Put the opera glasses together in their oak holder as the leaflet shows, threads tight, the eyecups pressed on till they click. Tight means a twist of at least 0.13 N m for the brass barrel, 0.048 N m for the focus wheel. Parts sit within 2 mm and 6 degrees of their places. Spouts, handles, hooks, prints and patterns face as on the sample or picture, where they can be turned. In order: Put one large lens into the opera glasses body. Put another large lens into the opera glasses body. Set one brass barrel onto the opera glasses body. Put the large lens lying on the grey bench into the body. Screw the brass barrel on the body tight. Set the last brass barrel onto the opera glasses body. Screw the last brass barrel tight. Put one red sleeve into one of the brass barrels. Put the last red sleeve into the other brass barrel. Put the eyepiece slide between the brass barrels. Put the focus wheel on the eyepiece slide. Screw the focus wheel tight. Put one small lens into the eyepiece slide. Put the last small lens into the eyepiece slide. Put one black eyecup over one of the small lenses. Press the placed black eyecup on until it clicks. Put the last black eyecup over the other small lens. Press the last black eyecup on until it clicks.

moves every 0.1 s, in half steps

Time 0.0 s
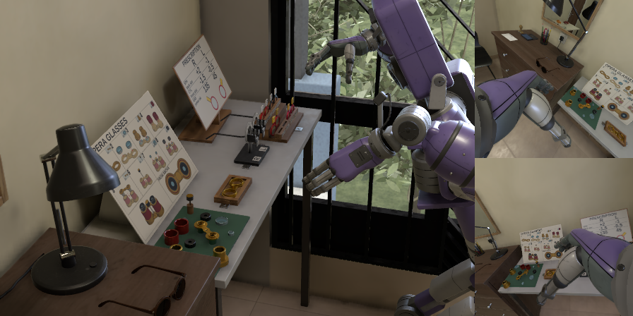C529 R561711745455563436413487548096t515488623i521606624m504606625r487607622e630738812 L545714618471567569582480554096t515512623i521394624m504394625r487393622e643711573

hold
R500494500 L500494500e504492502
R502478500e506476499 L502478500e508472503
R502460500500500502500e510458499 L502460500500500502500e510454503
R502450500e508450499 L502450498e508444501
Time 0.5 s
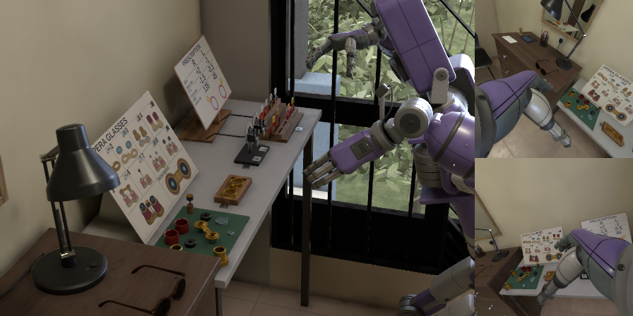C529 R561705745455562436413486548096t515488623i521606624m504606625r487607622e631733811 L546708618471566569582480554096t515512623i521394624m504394625r487393622e644706574

R500452500e504450498 L500452498e506444499
R498460500e508454497 L498460500e504446498
R498476500500500498500e510468499 L498476502500500498500e502458498
R498492500 L498494502e502478500
hold
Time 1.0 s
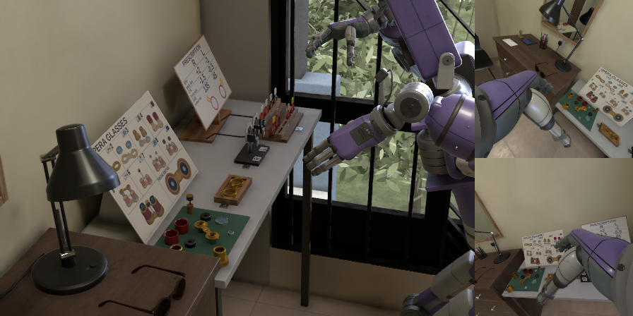C529 R561699745455563436413487548096t515488623i521606624m504606625r487607622e632724811 L545701618472567569582480554096t515512623i521394624m504394625r487393622e645695573

hold
hold
R500500500
B500501500
B501503500
B502507500
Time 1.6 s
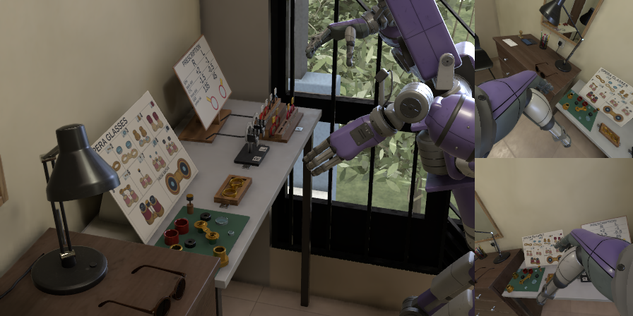C529 R561699744455563436413487548096t515488623i521606624m504606625r487607622e632724811 L545701617471567569582480554096t515512623i521394624m504394625r487393622e645695573

B504512500
B505517500
B506521500
B507525500
B508528500
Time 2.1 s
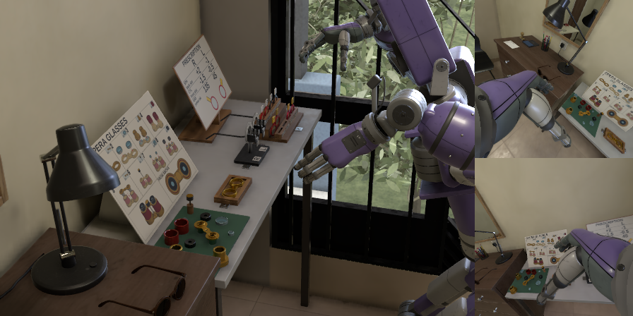C529 R555699736455563436413487548096t515488623i521606624m504606625r487607622e627724803 L539701608471567569582480554096t515512623i521394624m504394625r487393622e640695565

B509531500
B510534500
B511537499
B511538499
B511540500
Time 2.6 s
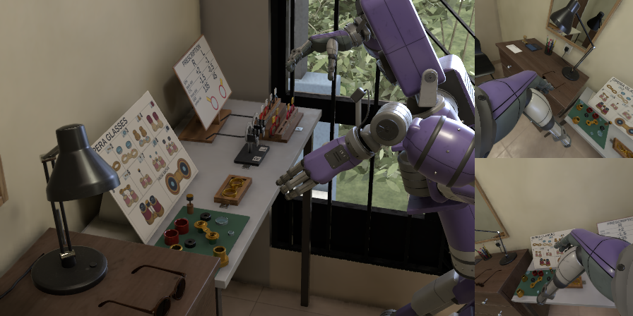C529 R545699720455563436413487548096t515488623i521606624m504606625r487607622e617724788 L529701593471567569582480554096t515512623i521394624m504394625r487393622e629695550

B511540500
B512540500
B512541500
B512540500
B512540500
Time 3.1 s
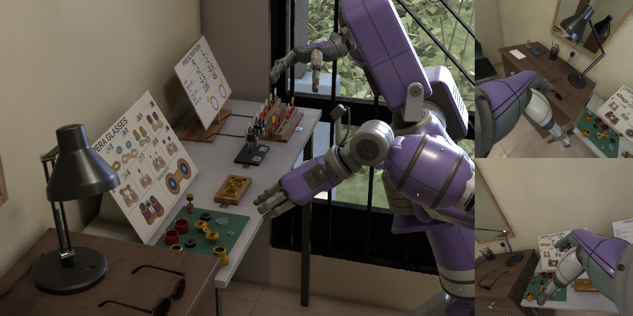C529 R533699702455563436413487548096t515488623i521606624m504606625r487607622e605724770 L517701575472567569582480554096t515512623i521394624m504394625r487393622e617695532

B511537499
B510535500
B509532500
B509530500
B508526500
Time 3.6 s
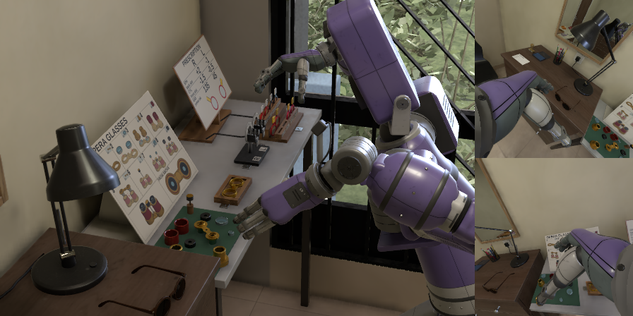C529 R523699687455563436413487548096t515488623i521606624m504606625r487607622e595724755 L507701560472567569582480554096t515512623i521394624m504394625r487393622e607695517

B506523500
B505519500
B504515499
B503510500
B502505500
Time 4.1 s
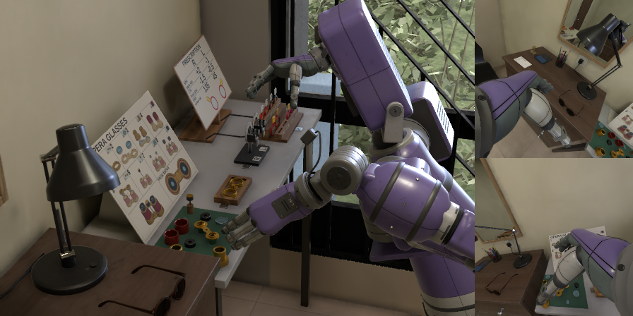C529 R518699680455563436413487548096t515488623i521606624m504606625r487607622e590724747 L502701553472567569582480554096t515512623i521394624m504394625r487393622e602695509

hold
hold
hold
hold
hold
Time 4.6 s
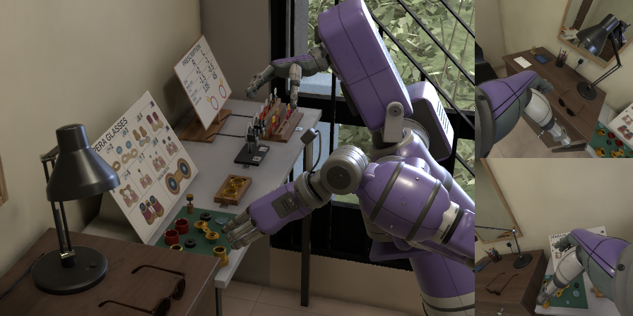C529 R518699680455563436413487548096t515488623i521606624m504606625r487607622e590724746 L502701553472567569582480554096t515512623i521394624m504394625r487393622e602695509

Rm500499500
Ri498500500m500488501r500494501
Ri496500500m500457488r500467498
Ri495500500m502442464r502438474
Rm502456455r502445453
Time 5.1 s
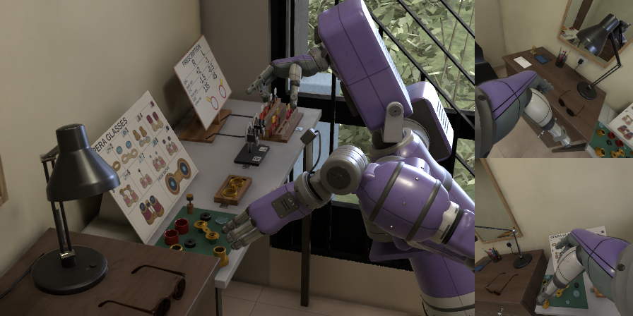C529 R518699680455563436413487548076t515488623i517605624m505553602r487555609e590724746 L502701553472567569582480554096t515512623i521394624m504394625r487393622e602695509

Ri498500500m502481466r504471450
Rm501495485r501494470
Rm500498493r500499489
Rm500500495r500500496
Rr500500498
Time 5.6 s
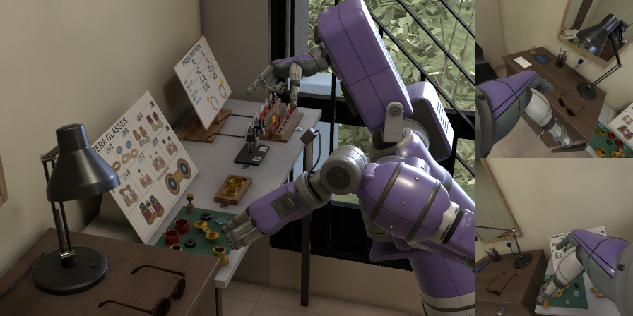C529 R518699680455563436413487548072t515488623i515605624m506544575r490540567e590724746 L502701553472567569582480554096t515512623i521394624m504394625r487393622e602695509

R499500494496498500500
R500498484490494499500e498500498
R503496472481490496500e496500498
R504492459473484495500e496500498
R507490447465480491500e494502499
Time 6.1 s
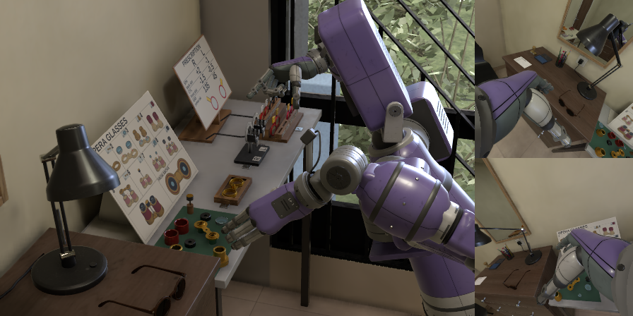C529 R519697673463554424409496542072t515488623i515606624m506544574r490540566e589725746 L502701553472567569582480554096t515512623i521394624m504394625r487393622e602695509

R512484439457476488500e494502499
R515476432448474485500e492504499
R519466430440472480500e486506497
R523456429429470473500e486508497
R526444437422468466500e488504497
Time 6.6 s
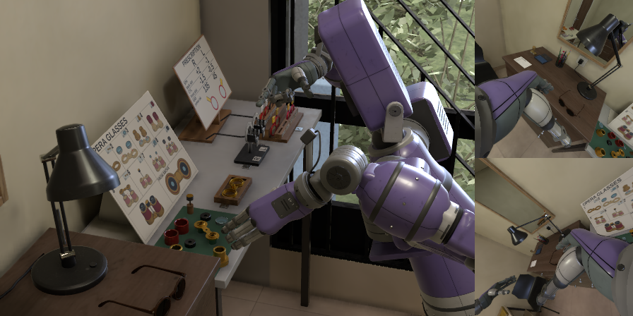C529 R525688655490512401405528513072t515488623i515606624m506544574r490540566e586725746 L502701553472567569582480554096t515512623i521394624m504394625r487393622e602695509

R523434449416468460500e488508497
R518422464409468453500e485508495
R506416483404468443500e483508496
R490412503399470436500e484510498
R470418525398472430500e481510496
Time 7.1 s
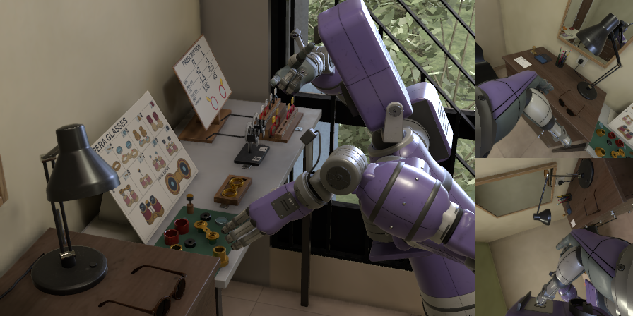C529 R527664651501434425432555452072t515488623i515606624m506544574r490540566e582727745 L502701553472567569582480554096t515512623i521394624m504394625r487393622e602695509

R450430545394472426500e481508494
R426450564392474420500
R405476578391478416500
R388506588391480412500
R378542591391486412500
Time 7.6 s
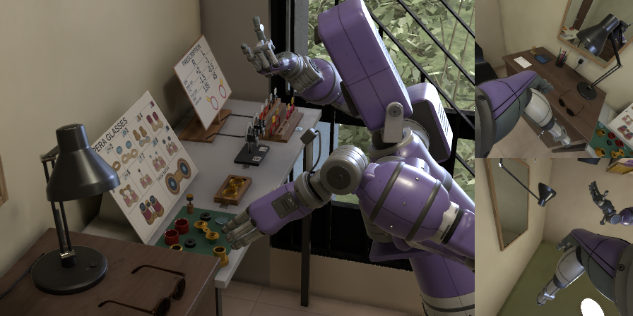C529 R502656672447415502476513404072t515488623i515606624m506544574r490540566e577729743 L502701553472567569582480554096t515512623i521394624m504394625r487393622e602695509

R376578589393492410500e481508492
R385612580399498412500e483504492
R401640570403506413500e483504494
R420664560407514415500e481504492
R445674550415522418500e483502494
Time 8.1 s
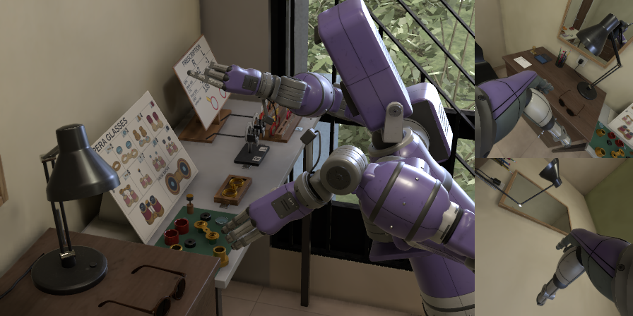C529 R475692692412499548458453422072t515488623i515606624m506544574r490540566e573731742 L502701553472567569582480554096t515512623i521394624m504394625r487393622e602695509

R470680541424528421500e483502492
R495676533432532426500e485504493
R517662526443536431500e485504493
R532642521455538436500e483502494
R544626518466538441500e485500495
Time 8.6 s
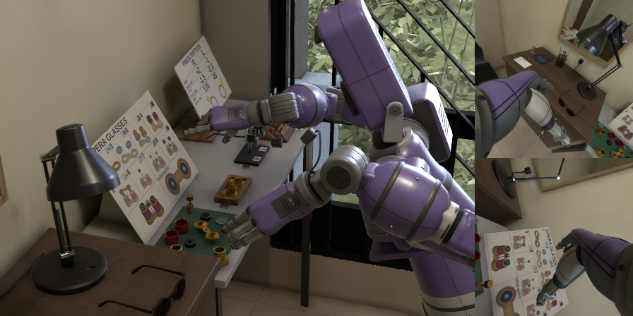C529 R479737700450570551413463467072t515488623i515606624m506544574r490540566e570732740 L502701553472567569582480554096t515512623i521394624m504394625r487393622e602695509

R552606517475536448500e490500497
R554582515481530456500e491502495
R552566513486528461500e492502497
R545548512493522469500e491500495
R537536508495518474500e494500497
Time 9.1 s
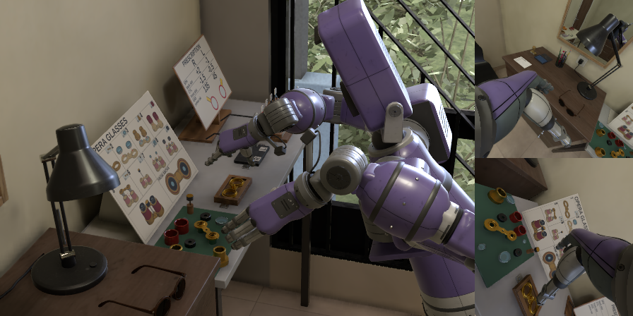C529 R493755703490587548401492493072t515488623i515606624m506544574r490540566e568733739 L502701553472567569582480554096t515512623i521394624m504394625r487393622e602695509

R529526505496514480500e496498498
R519516504499510488500
R510506503499504494500
hold
R500500500
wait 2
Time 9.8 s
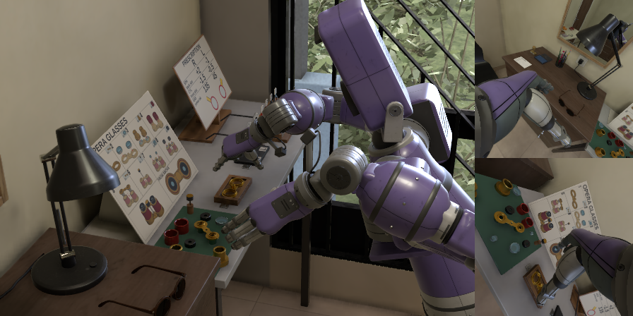C529 R497758704499588547400500498072t515488623i515606624m506544574r490540566e567733739 L502701553472567569582480554096t515512623i521394624m504394625r487393622e602695509

R498502498502496500500t500505501i500495501
R493504495504488500500t500511502i500490502
R489518489504476500500t500512501i500488501
R482536484506464501500t500513500i500487500
R478554480508454503500t500510500i500489500
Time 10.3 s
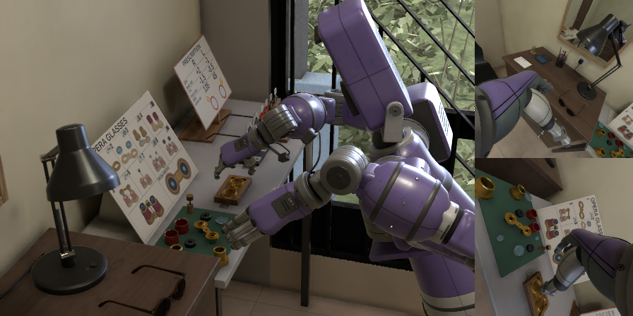C529 R494763701490586549402500479049t515503625i516589625m506544574r490540566e569734739 L502701553472567569582480554096t515512623i521394624m504394625r487393622e602695509

R476564478510446503500t500511500i500488500
R473572475511440505500t500513500i500488500
R474572477511442505500t500503500i500497500
R476568480509448507500t501517498i501484498m500500498r500500498
R482558484507458505500t500501500i500497500m500499500r501500500
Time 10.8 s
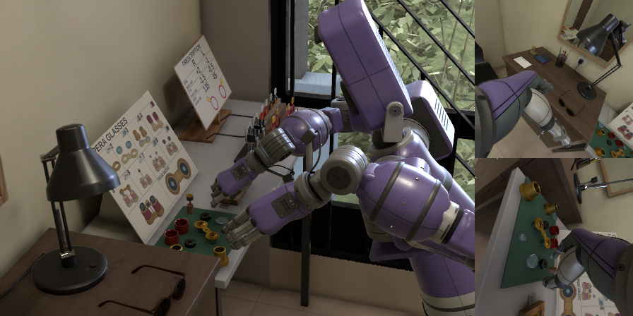C529 R486780695463581546423501437024t516520624i516572625m506544573r490540565e576739740 L502701553472567569582480554096t515512623i521394624m504394625r487393622e602695509

R489542489502472504500t499502500i499499500r500500501
R493528495500484502500m500500501r500500501
R496516498
hold
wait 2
R502502498
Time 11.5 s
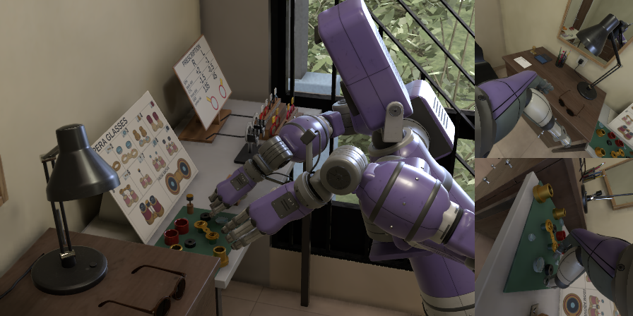C529 R485785694458580542429500429027t515518625i515575625m506544574r490540566e577741740 L502701553472567569582480554096t515512623i521394624m504394625r487393622e602695509

R502506498
R502510498
R502512498
R502512498502498502500e500500500
R502512498
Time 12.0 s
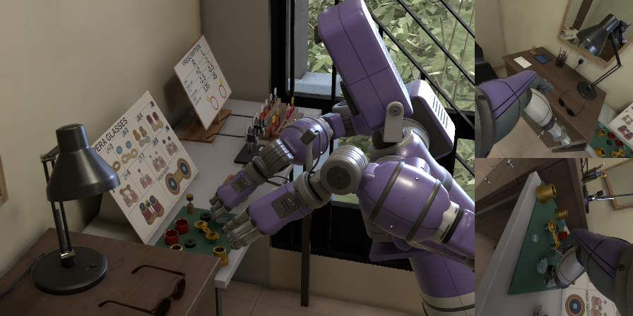C529 R485787694458580542429500429027t515518625i515575625m506544574r490540566e577742740 L502701553472567569582480554096t515512623i521394624m504394625r487393622e602695509

R502512498500500500500
R502512498
R500512498
R500512500
R500514500
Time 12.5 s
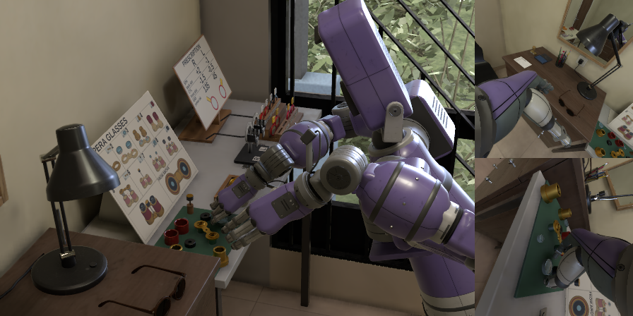C529 R485791693458580542430500429027t515518625i515575625m506544574r490540566e577743739 L502701553472567569582480554096t515512623i521394624m504394625r487393622e602695509

R500512500
R500512500
R500500500
Rt501501500
Ri501500500
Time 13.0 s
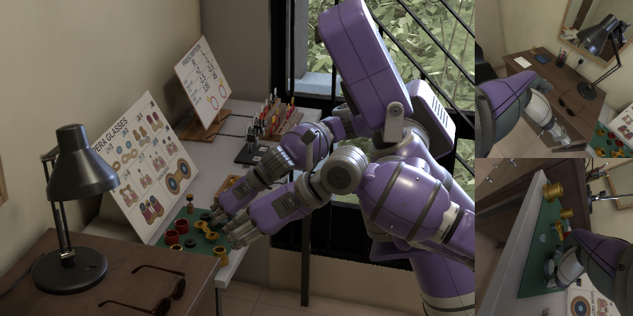C529 R485792693457580543430500429027t514518624i515575625m506544574r490540566e578744739 L502701553472567569582480554096t515512623i521394624m504394625r487393622e602695509

hold
hold
hold
Rt500503500i500498500
Rt500505500i500496500
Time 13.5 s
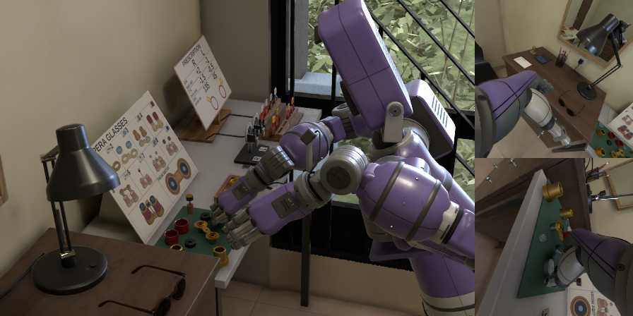C529 R485792693457580543430500429025t515519624i515575625m506544574r490540566e578744739 L502701553472567569582480554096t515512623i521394624m504394625r487393622e602695509

Rt500505500
Rt501505500i500495500
Rt501505500i500495500
Ri500495500
Rt500505500i500495500
Rt500502500i500498500
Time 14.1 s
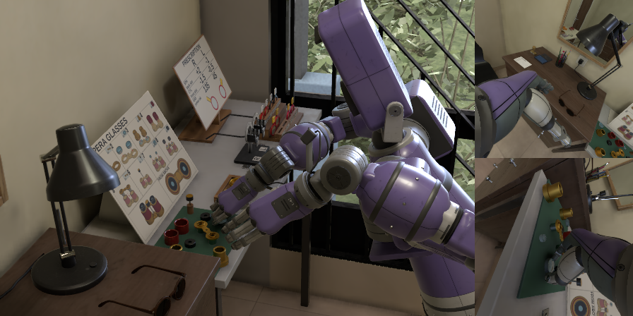C529 R485792693457580543430500429017t515525625i515570626m506544574r490540566e578744739 L502701553472567569582480554096t515512623i521394624m504394625r487393622e602695509

Rt501506499i501494499m500500498r500500498
Rt501505499m500500497r500500497
Rt501506499i501493499m500500497r500500497
Rm500500497r500500497
Rm500500497
Rr500501498
hold
R500500502
R500494504
R503484508
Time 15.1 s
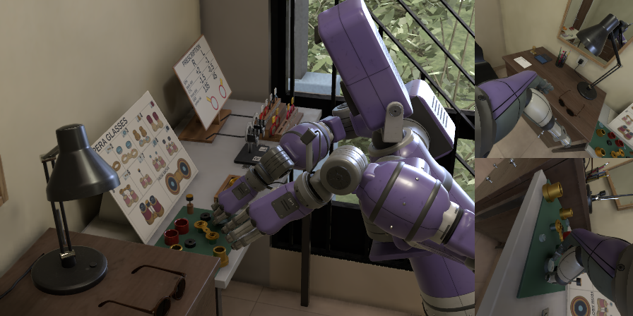C529 R486792693458580542430500429016t515526625i515569626m506544569r490541561e578744739 L502701553472567569582480554096t515512623i521394624m504394625r487393622e602695509

R505476526500504502500
R509474549500510502500
R516476577500516500500
R521478592500520500500
R523482604500524500500
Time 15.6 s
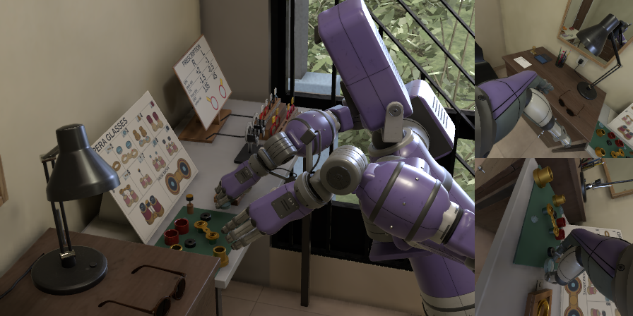C529 R489786708461580546423500436016t515525625i515569626m506544568r490541561e586737743 L502701553472567569582480554096t515512623i521394624m504394625r487393622e602695509

R523484612500524500500
R523486610500522500500
R523488608500522500500
R521494592500520500500
R516500575500516500500
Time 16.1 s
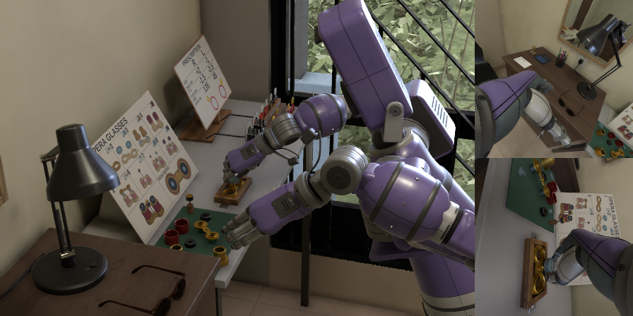C529 R495783735471580553412500452016t515525625i515569626m506544568r490541561e598730746 L502701553472567569582480554096t515512623i521394624m504394625r487393622e602695509

R511508549500512500500
R505514526
R501512506
R500506500
hold
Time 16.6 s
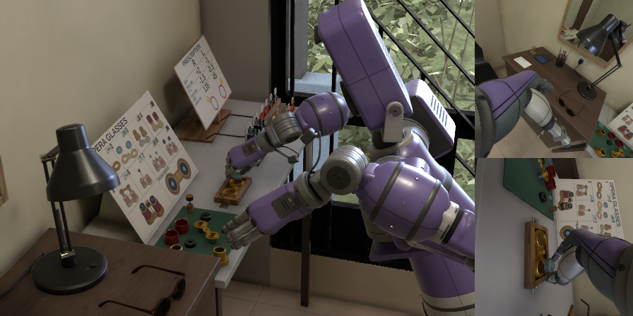C529 R496785741474580554410500457016t515525625i515569626m506544568r490541561e600729746 L502701553472567569582480554096t515512623i521394624m504394625r487393622e602695509

hold
hold
R500502502
R502504502
R502506502
R502508500
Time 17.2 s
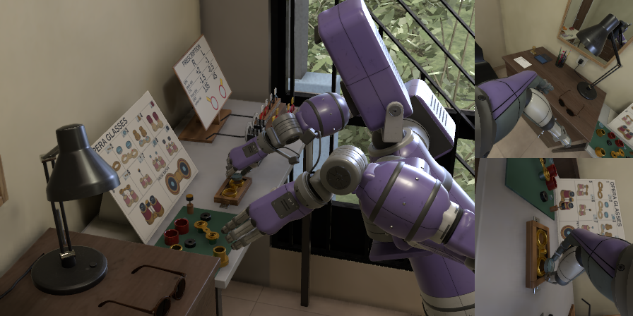C529 R497786742474580554410500457016t515525625i515569626m506544568r490541561e601729746 L502701553472567569582480554096t515512623i521394624m504394625r487393622e602695509

R500510500
R500512500
R500512500
R500512500
R500510500
